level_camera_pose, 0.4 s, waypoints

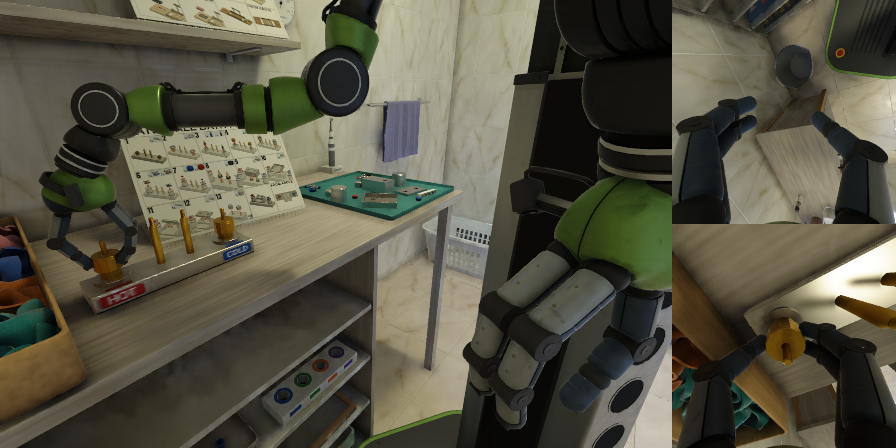R -393 238 481, 3 100 2, 89 -4 45, 32, tips 0 -25 144, 12 24 146, -12 25 146. L 131 181 157, -36 93 -11, 89 37 27, 60, tips 0 39 145, 12 -38 146, -12 -38 146. Base. Camera 314, -1 36 93, 100 2 0
R402559370503600502589496545032t500500500i500500500m500500500 L533545289464593489589537527060t500500500i500500500m500500500 B500500500

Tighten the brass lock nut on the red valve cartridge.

R402559370503600503564496577042t500495500i500506500m500505500 L533545289464593489589538527060i500499500m500499500
